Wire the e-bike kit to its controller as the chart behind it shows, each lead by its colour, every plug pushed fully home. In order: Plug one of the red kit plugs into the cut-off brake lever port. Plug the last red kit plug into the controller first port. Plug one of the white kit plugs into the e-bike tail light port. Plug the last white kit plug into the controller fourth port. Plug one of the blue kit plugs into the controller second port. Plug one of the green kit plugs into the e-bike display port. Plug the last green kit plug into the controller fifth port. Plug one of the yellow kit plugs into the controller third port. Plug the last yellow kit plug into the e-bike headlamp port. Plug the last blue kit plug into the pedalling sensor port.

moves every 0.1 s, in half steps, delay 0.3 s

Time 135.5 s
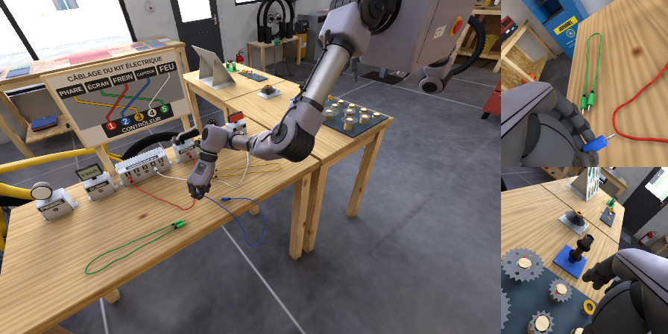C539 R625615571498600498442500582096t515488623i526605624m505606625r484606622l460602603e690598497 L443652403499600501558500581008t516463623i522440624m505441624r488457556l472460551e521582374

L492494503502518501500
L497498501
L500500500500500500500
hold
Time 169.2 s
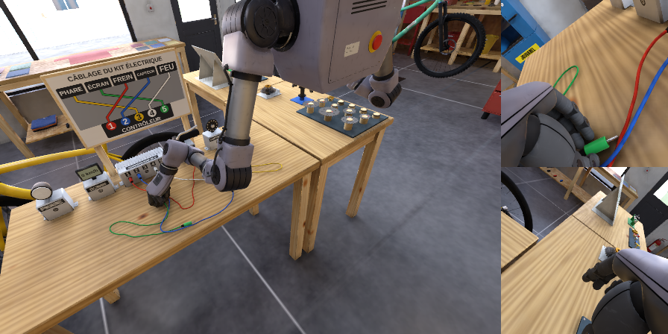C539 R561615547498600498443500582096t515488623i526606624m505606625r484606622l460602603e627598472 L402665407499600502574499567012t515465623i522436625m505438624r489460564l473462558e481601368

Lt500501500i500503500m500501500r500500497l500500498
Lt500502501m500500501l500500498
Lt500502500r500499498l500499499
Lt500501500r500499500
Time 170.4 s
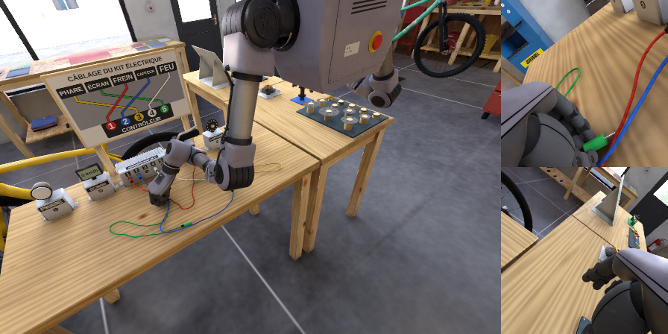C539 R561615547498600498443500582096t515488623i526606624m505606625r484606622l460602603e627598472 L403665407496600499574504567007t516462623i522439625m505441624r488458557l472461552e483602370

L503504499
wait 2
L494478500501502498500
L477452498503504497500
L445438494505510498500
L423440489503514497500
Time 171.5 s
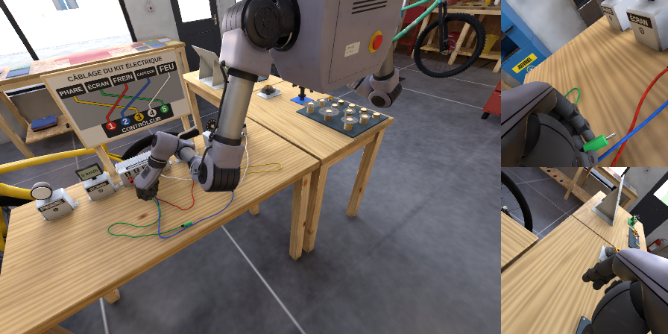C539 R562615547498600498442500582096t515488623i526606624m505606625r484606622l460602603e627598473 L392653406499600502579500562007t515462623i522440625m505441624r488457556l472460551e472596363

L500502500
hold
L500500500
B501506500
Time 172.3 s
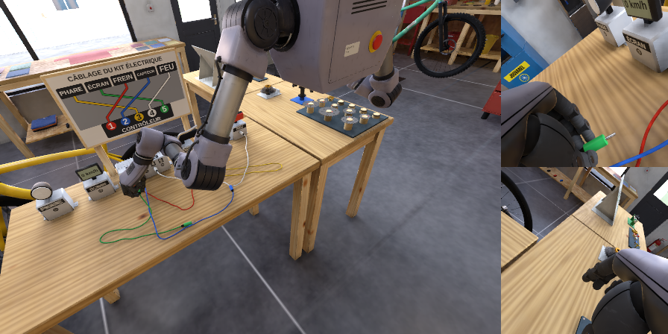C539 R561615547498600498443500582096t515488623i526606624m505606625r484606622l460602603e627598472 L385649405500600502582499558007t515462623i522440625m505441624r488457556l472460551e464592361

B510548501
B508540501
B505526500
B502511499
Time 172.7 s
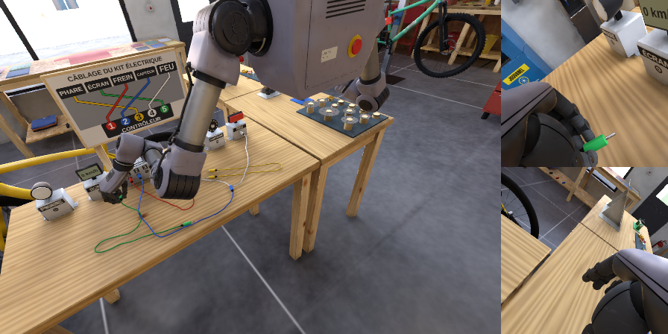C539 R544615539498600498442500582096t515488623i526606624m505606625r484606622l460602603e610598465 L367649397499600502582499558007t515462623i522440625m505441624r488457556l472460551e447592353

hold
hold
hold
hold
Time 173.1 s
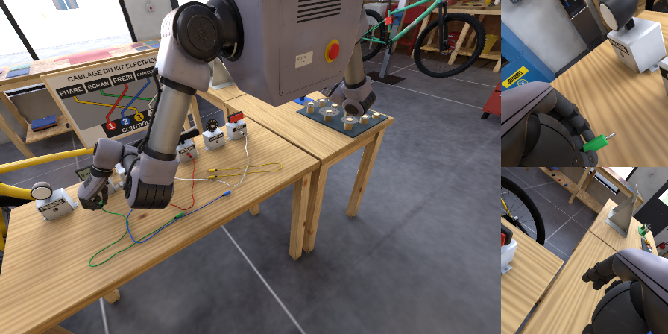C539 R532615533498600498442500582096t515488623i526606624m505606625r484606622l460602603e598598459 L355649392499600502582499558007t515462623i522440625m505441624r488457556l472460551e435592348

hold
hold
L488508515500496500500
L476518529498492499500
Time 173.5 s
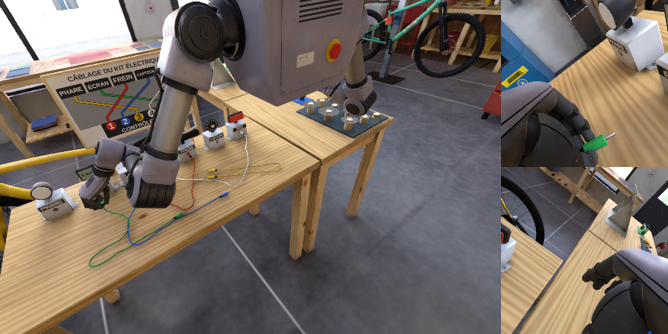C539 R533615534498600498442500582096t515488623i526606624m505606625r484606622l460602603e598598459 L356649392499600502582499558007t515462623i522440625m505441624r488457556l472460551e436592348

L466524543498490499500
L462526548498492499500
L461522551
L463516550499498502500
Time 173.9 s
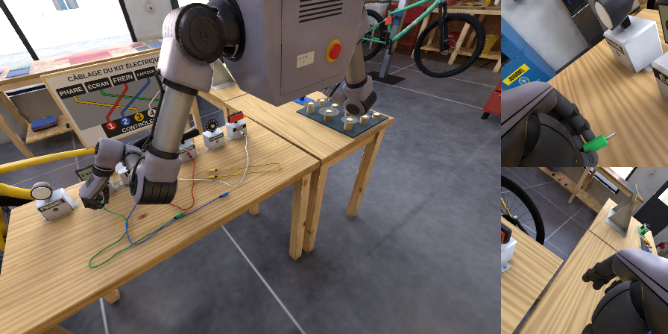C539 R533615534498600498443500582096t515488623i526606624m505606625r484606622l460602603e598598459 L353651395500600502580499560007t515462623i522440625m505441624r488457556l472460551e435595355

L472510540
L481504527
L487500517
L491500512
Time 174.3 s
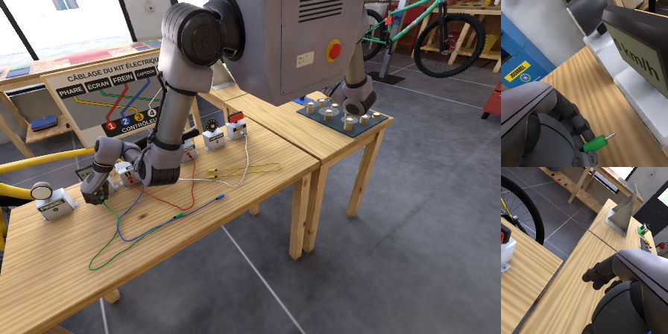C539 R533615534498600498443500582096t515488623i526606624m505606625r484606622l460602603e598598459 L345656406500600501577499563007t515463623i522440625m505441624r488457556l472460551e431597374

L495500507
hold
hold
L499500502
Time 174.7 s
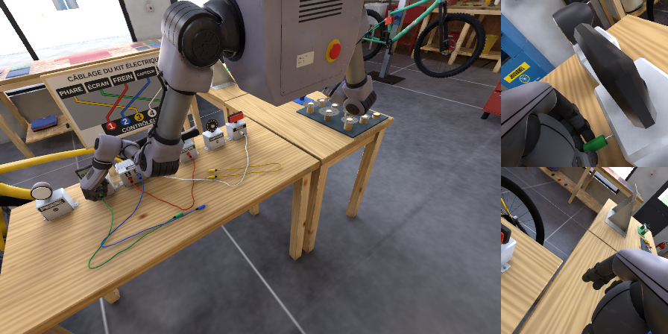C539 R533615534498600498442500582096t515488623i526606624m505606625r484606622l460602603e598598459 L342656411500600501577500564007t515463623i522440625m505441624r488457556l472460551e429596381

L499500504
L499500504
L497500503
L497500503
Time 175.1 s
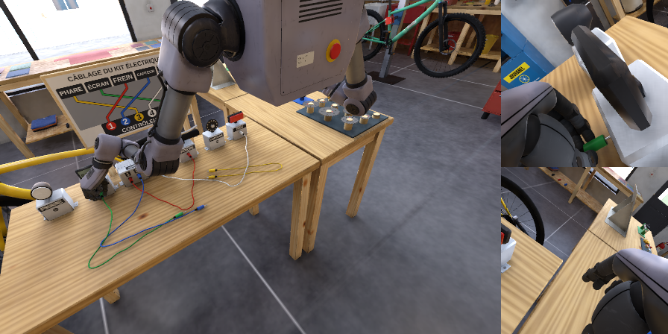C539 R533615534498600498442500582096t515488623i526606624m505606625r484606622l460602603e598598459 L341656411500600501577500564007t515463623i522440625m505441624r488457556l472460551e429596382

hold
hold
hold
hold
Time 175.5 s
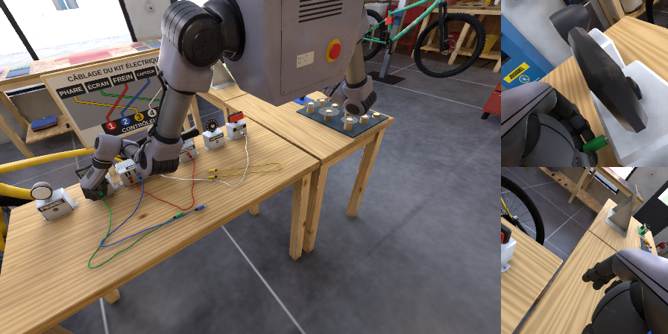C539 R533615534498600498442500582096t515488623i526606624m505606625r484606622l460602603e598598459 L341657412500600501577500564007t515463623i522440625m505441624r488457556l472460551e429596383

hold
hold
L501500503
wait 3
L495498507
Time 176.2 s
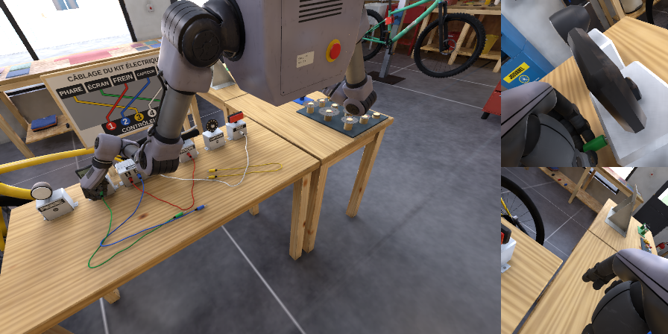C539 R533615534498600498442500582096t515488623i526606624m505606625r484606622l460602603e598598459 L341656412500600501577500564007t515463623i522440625m505441624r488457556l472460551e429596383

L491498513502502501500
L493498512
hold
hold
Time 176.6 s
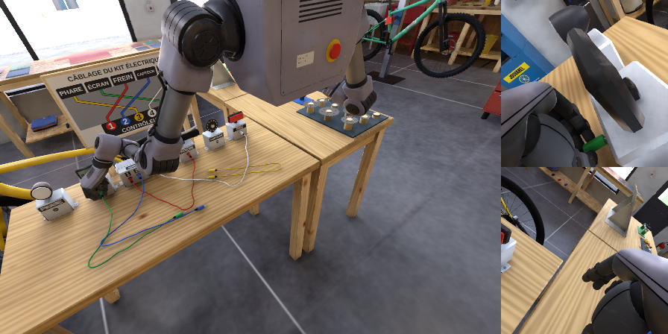C539 R533615534498600498442500582096t515488623i526606624m505606625r484606622l460602603e598598459 L341656412500600501577500564007t515463623i522440625m505441624r488457556l472460551e429596383

L497498503
hold
hold
L495496509t503492498i500504499
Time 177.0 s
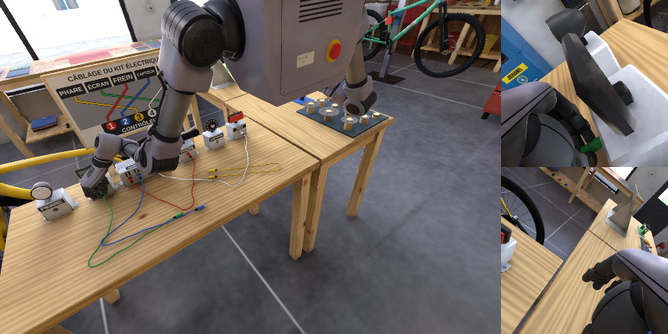C539 R533615534498600498442500582096t515488623i526606624m505606625r484606622l460602603e598598459 L340656413500600501578499563008t514463623i522440625m505440624r488457556l472460551e428595384

L491496512t504487495i499507498m500507497
L491494513501500503500t505483494i499509498m500509497
L493496512t504484494m500508497
L496502511502500501500t500497499i500503499m500501500
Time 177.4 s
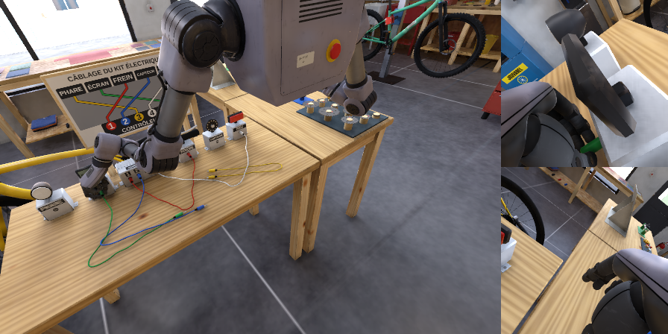C539 R533615534498600498442500582096t515488623i526606624m505606625r484606622l460602603e598598459 L340656414500600501578499563008t514463623i522440625m505440624r488457556l472460551e428595385

L493502512t499504502i500501500m500497502r500500501l500500501
Lt499512504i500497501m500495503r500503510l501503508
Lm500499503
L498500506
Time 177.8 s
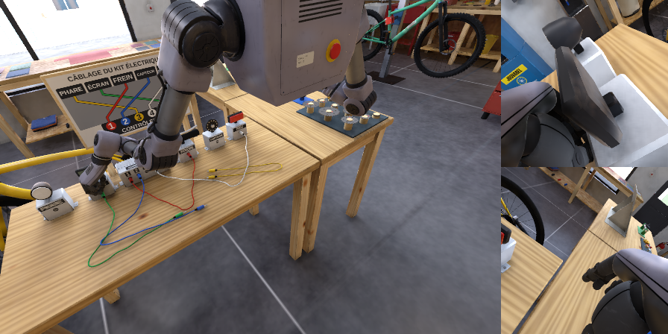C539 R533615534498600498443500582096t515488623i526606624m505606625r484606622l460602603e598598459 L338655416498600502578500563000t516454620i521444624m505447622r488457556l472460551e427594387

Lm500502502
Lm500503501
Lt500495499i500501500m500501500
Lt501486496i500505498m500504497r500499498l500499498
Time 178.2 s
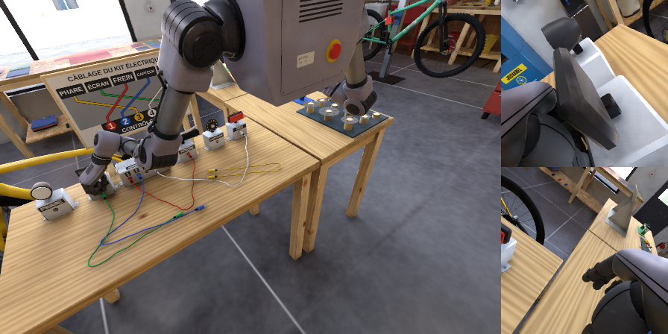C539 R533615534498600498442500582096t515488623i526606624m505606625r484606622l460602603e598598459 L338655417498600502577500563005t515465624i521443625m505446624r489460566l473463559e427594388

Lt502479493i499509497m500507495r500500497l500500497
Lt502482493i499509497m500507496r500500497
L502498501t501488495i499506498m500505497l500500499
L514492486500498500500t500498499i500501499m500498500r500500501l500500501
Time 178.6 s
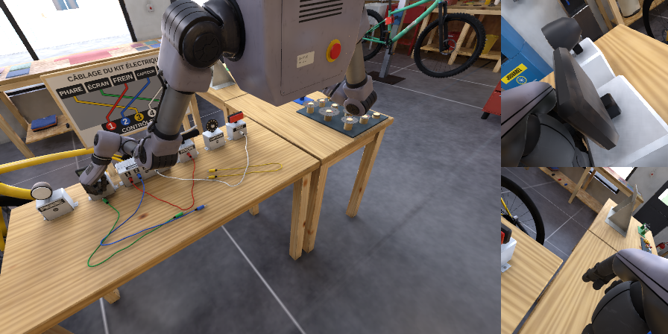C539 R533615534498600498442500582096t515488623i526606624m505606625r484606622l460602603e598598459 L338655417498600503577500563000t515461623i521444624m505449624r489460566l473463559e427594388

L527484470498492499500t500511502i501493501m500488502r500500502l500500503
L534472455499482497500t499517502i501489501m500485502r500500503l500500503
L534464457499478497500t499516503
L527466470499478497500
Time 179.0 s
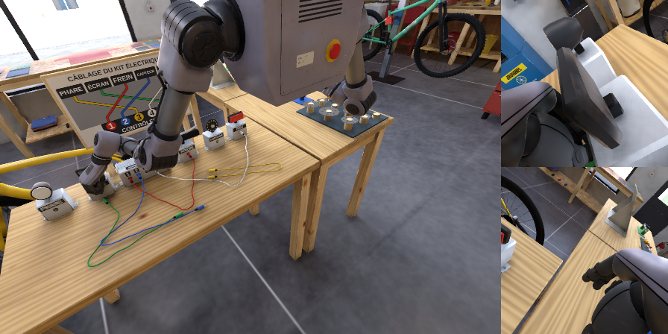C539 R533615534498600498443500582096t515488623i526606624m505606625r484606622l460602603e598598459 L339654416498600503577500564000t516455622i521445624m505450623r489460563l473463556e428595386

L518476481498482499500t500503501
L507488492
hold
L500500500501500498500
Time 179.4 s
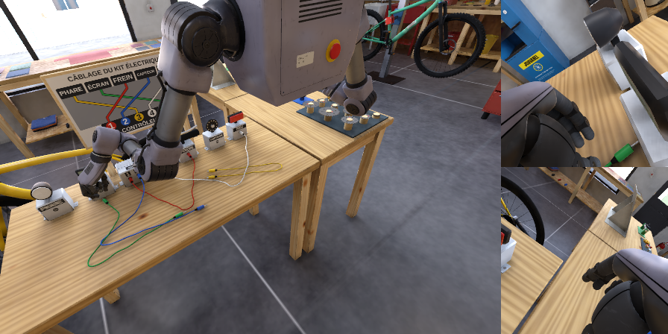C539 R533615534498600498442500582096t515488623i526606624m505606625r484606622l460602603e598598459 L346648407498600502567499574021t515471624i522435625m505435625r489460566l473463559e430596376

hold
hold
L491520507500506500500
L480544514500512500500
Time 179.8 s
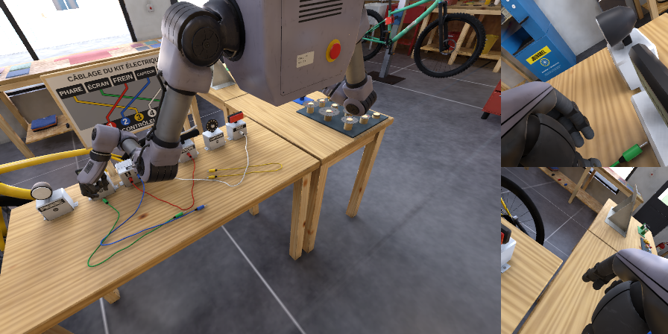C539 R533615534498600498442500582096t515488623i526606624m505606625r484606622l460602603e598598459 L347646406499600502564499577022t515472625i522434625m505435625r489460566l473463559e430596375

L479558515500514500500
L480560514500512500500
L488554508499508502500
L496540505
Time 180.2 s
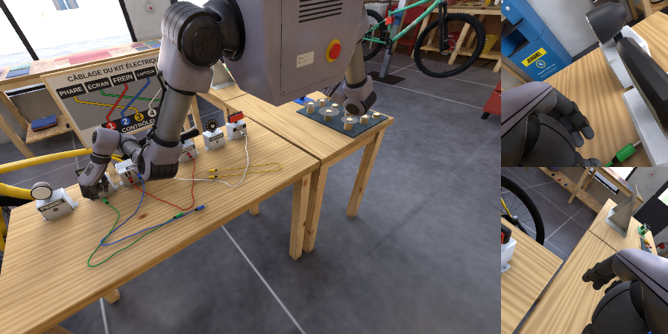C539 R533615534498600498442500582096t515488623i526606624m505606625r484606622l460602603e598598459 L345651408499600502567499574022t515472625i522434625m505435625r489460566l473463559e430596378

L502532501500500500500
L503524499
hold
L503508499
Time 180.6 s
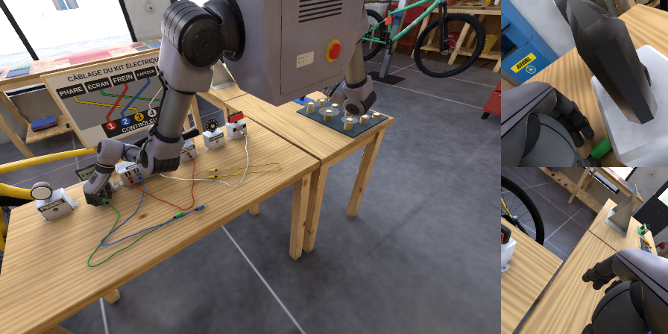C539 R533615534498600498442500582096t515488623i526606624m505606625r484606622l460602603e598598459 L342662410499600501572500570022t515472625i522434625m505435625r489460566l473463559e429596385

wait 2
L503502499
L501498498499500502500t502499499
L505498491
L511498487t501500500
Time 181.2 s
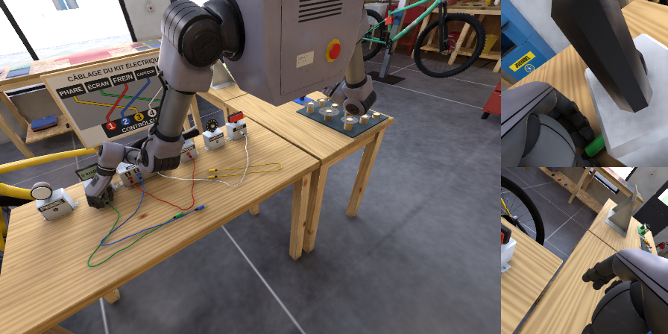C539 R533615534498600498442500582096t515488623i526606624m505606625r484606622l460602603e598598459 L342665410500600502572499570022t514472625i522434625m505435625r489460566l473463559e429596386

L511498489
L503500497t499501500
L500504500t499500500
L503508499501500498500
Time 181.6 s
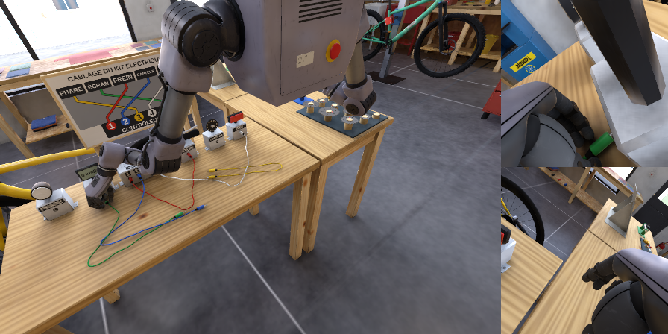C539 R533615534498600498442500582096t515488623i526606624m505606625r484606622l460602603e598598459 L343664408499600502572500570021t516471624i522434625m505435625r489460566l473463559e430597383

hold
hold
L501500498
L500496500
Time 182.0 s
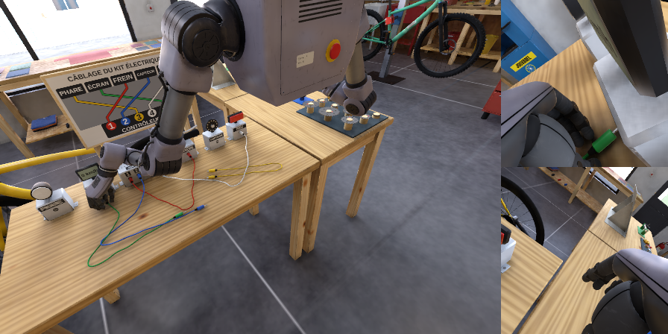C539 R533615534498600498442500582096t515488623i526606624m505606625r484606622l460602603e598598459 L344665408499600502572499570022t515472624i522434625m505435625r489460566l473463559e431597383

L493496506
L487498512
L489500511
L496502505
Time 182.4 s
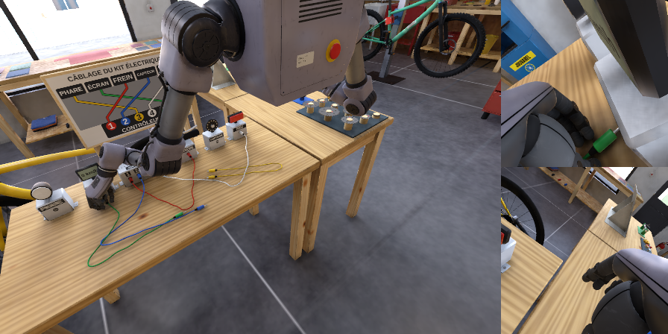C539 R533615534498600498442500582096t515488623i526606624m505606625r484606622l460602603e598598459 L344665408499600502572499570022t515472624i522434625m505435625r489460566l473463559e431597382

L503506499
L503510497
hold
hold
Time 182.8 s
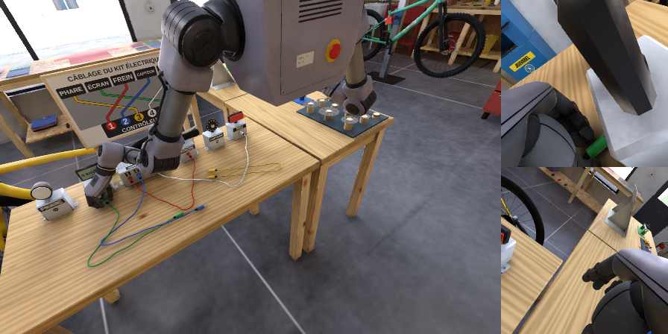C539 R533615534498600498442500582096t515488623i526606624m505606625r484606622l460602603e598598459 L342664409500600502572499570022t515472624i522434625m505435625r489460566l473463559e429596385

hold
Lm500499500
Lt501496499i500501500m500501500r500500499
L505510498t501491498i500503499m500503499r500500497l500500498
Lt501488497i500505499m500505499
Lt501491498r500500497l500500497
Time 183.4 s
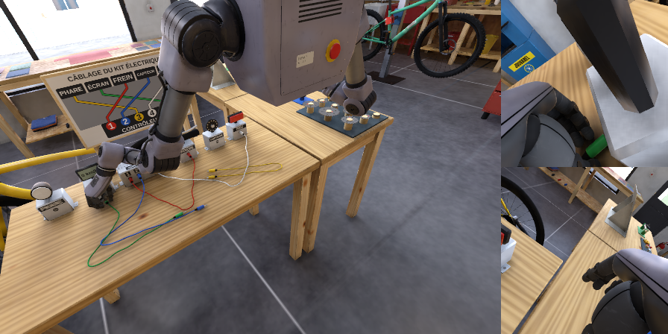C539 R533615534498600498442500582096t515488623i526606624m505606625r484606622l460602603e598598459 L342665409499600502572499570022t514472624i522435625m505435625r489460566l473463559e429596385

L506508500t501495499r500500497
Li500504499m500502499l500500498
Lr500500497l500500498
Lt500498500m500501500r500499497l500500498
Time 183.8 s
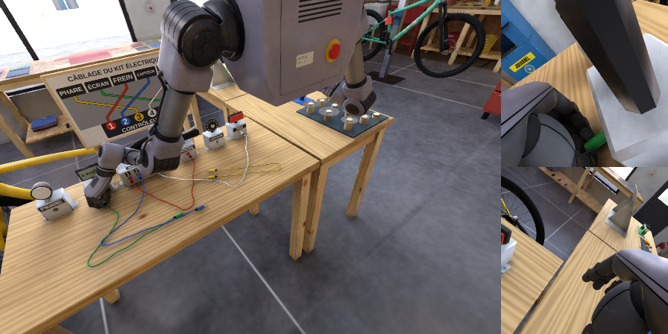C539 R532615534498600498442500582096t515488623i526606624m505606625r484606622l460602603e598598459 L341665409499600502572500570009t515462622i522437624m505440624r489460563l473463557e429596385

Lt500500501i500503500m500500501l500500498
Lt500501500i500502500m500499501r500499498l500499498
L506508500498498499500t500498499i500503500m500501500r500499499
L508510501494498504500t500495498i500504499m500502499r500499499
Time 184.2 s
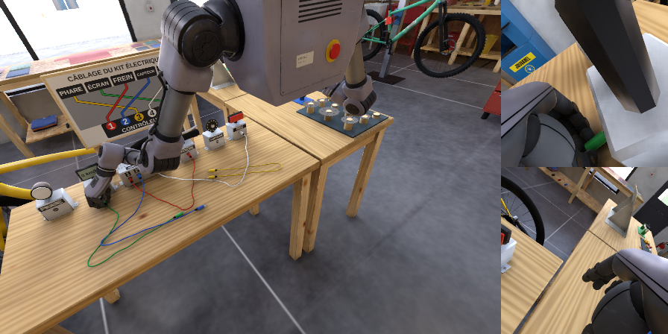C539 R532615534498600498442500582096t515488623i526606624m505606625r484606622l460602603e598598459 L342665409499600502572500570009t516462622i522437624m505440623r489460559l473463554e429596385

L508510501494500504500t500494498i500505499r500499499l500499499
Lm500502499r500499499
L504508500498500499500r500499499l500499499
Lr500499499l500499499
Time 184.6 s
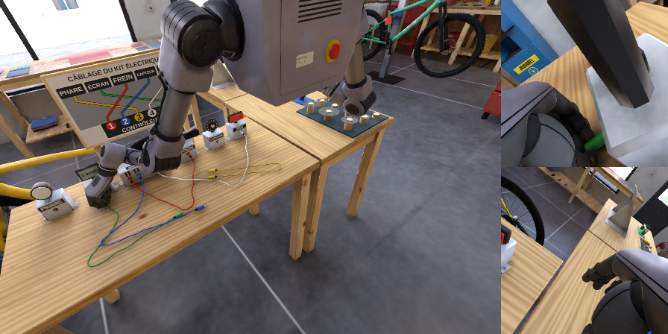C539 R532615534498600498442500582096t515488623i526606624m505606625r484606622l460602603e598598459 L342665409496600499571504570008t515462622i522438625m505441624r488458557l473462553e430596386

hold
L505506498
hold
hold
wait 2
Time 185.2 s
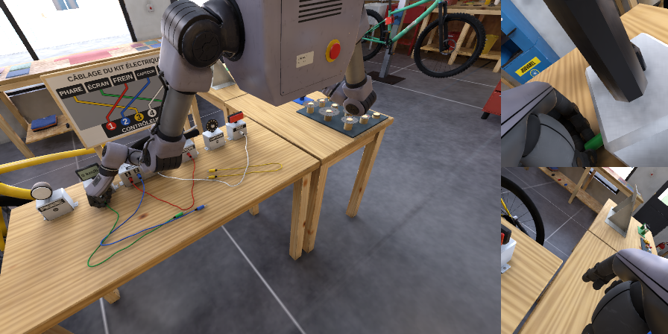C539 R532615534498600498442500582096t515488623i526606624m505606625r484606622l460602603e598598459 L342665409495600498571504570007t515461622i522438625m505441624r488457556l472460551e430596387

L505480491504504495500
L508454486507510492500
L509448478506516496500t501495499
L516458476503518499500m500502500
L515476484501512498500
Li500505499
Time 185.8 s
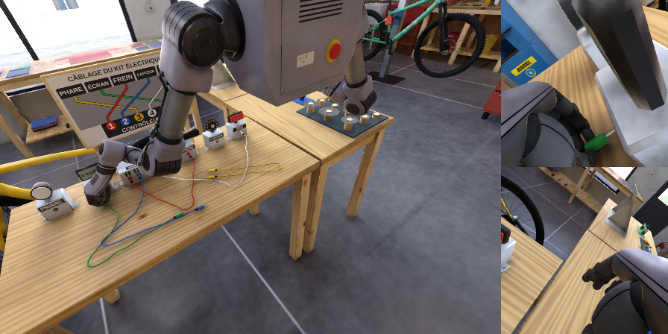C539 R533615534498600498442500582096t515488623i526606624m505606625r484606622l460602603e598598460 L343660408498600501574501567007t515462622i522439625m505441624r488457556l472460551e431597380

L497498501500502500500t501494498m500503499
hold
Lt502493498
L498502506
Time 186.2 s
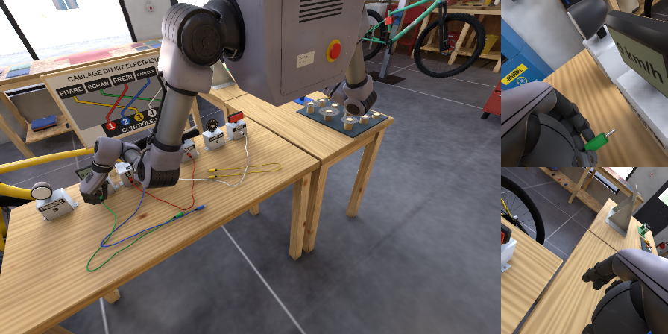C539 R533615534498600498442500582096t515488623i526606624m505606625r484606622l460602603e598598459 L345655405499600502579499561007t515462623i522439625m505441624r488457556l472460551e432597370

L495504513498500499500i500505499
L491506518496502499500t501493498
L490508520
L492508516
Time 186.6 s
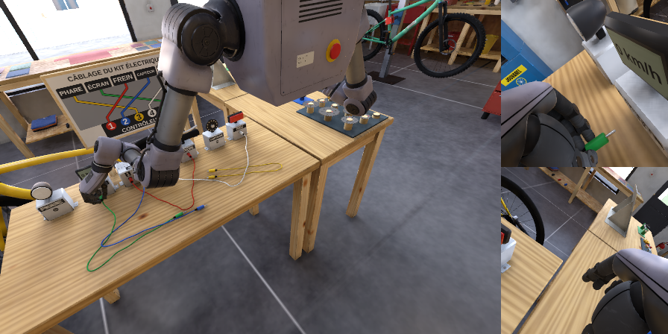C539 R533615534498600498442500582096t515488623i526606624m505606625r484606622l460602603e598598459 L345655405499600502580499560007t515462623i522439625m505442624r488457556l472460551e432597371

L494506510
L495502509
L494500510
L495500509
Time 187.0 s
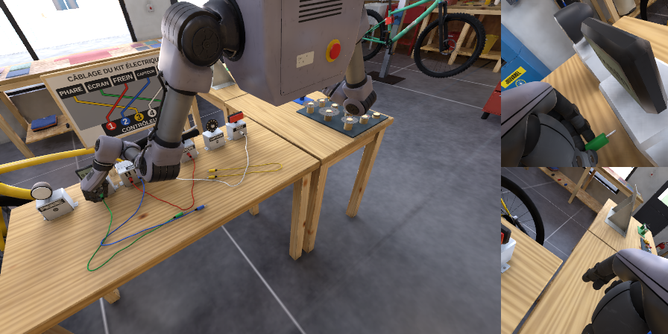C539 R533615534498600498442500582096t515488623i526606624m505606625r484606622l460602603e598598459 L343656409500600501580500560007t515462623i522439625m505442624r488457556l472460551e431597377

hold
L500500500i500506498
hold
hold
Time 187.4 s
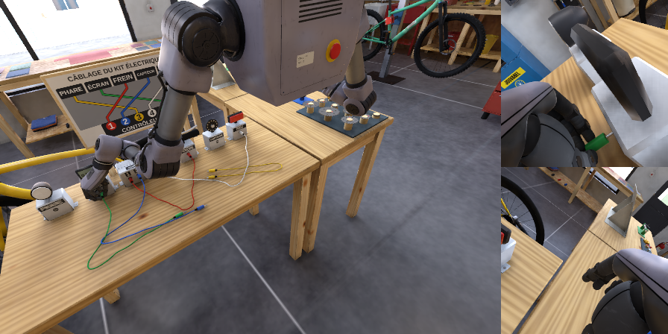C539 R533615534498600498443500582096t515488623i526606624m505606625r484606622l460602603e598598459 L342656411500600500580500560007t515462623i522439625m505442624r488457556l472460551e430596380

hold
L499500502
L499500504
L496500505
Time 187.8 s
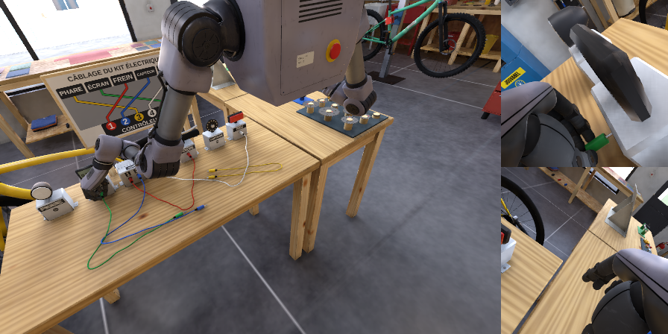C539 R533615534498600498442500582096t515488623i526606624m505606625r484606622l460602603e598598459 L342656411500600500580500560007t515462623i522439625m505442624r488457556l472460551e430596380

hold
L499500502
hold
hold
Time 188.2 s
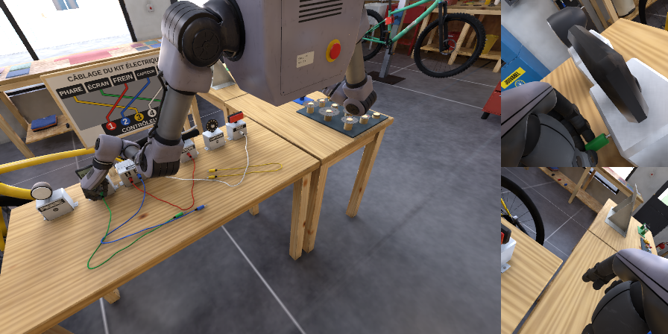C539 R533615534498600498442500582096t515488623i526606624m505606625r484606622l460602603e598598459 L341657411500600500580500560007t515462623i522439625m505442624r488457556l472460551e430596381

L495498509500502500500
L491498513t502488496i499508498m500504499
L491498512t503486495
Lt501494498m500504499
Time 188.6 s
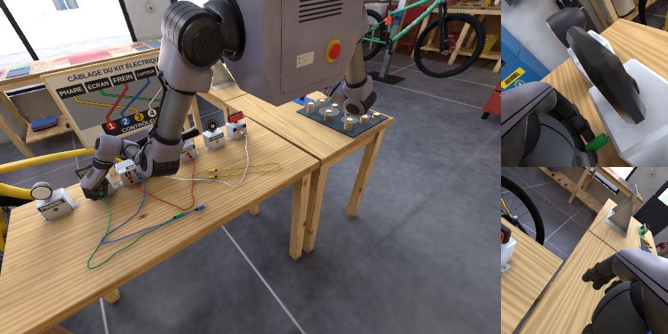C539 R533615534498600498442500582096t515488623i526606624m505606625r484606622l460602603e598598459 L341657412500600500580500560006t515462623i522440625m505442624r488457556l472460551e430596381

Lt500502501i500501500m500500501r500501501
Lt499504502r500501502l500501501
Lt499507503i500497501m500499502r500503510l501502508
Lt499504503m500502501
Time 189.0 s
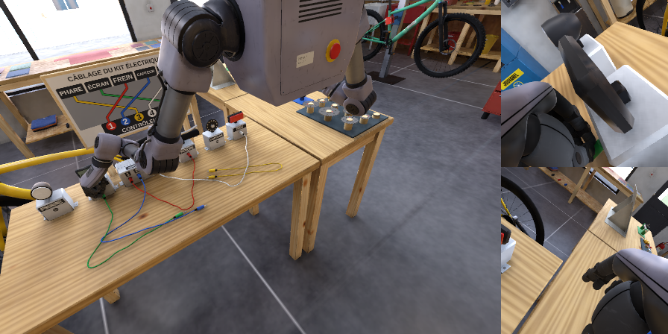C539 R533615534498600498442500582096t515488623i526606624m505606625r484606622l460602603e598598459 L340656413500600501581500559000t516454620i521444624m505446623r488457556l472460551e429596383

Lt500501502m500503501
Lt500498501m500504500
Lt500498500i500501500m500501500
Lt501491497i500506499m500504498r500500499l500500499
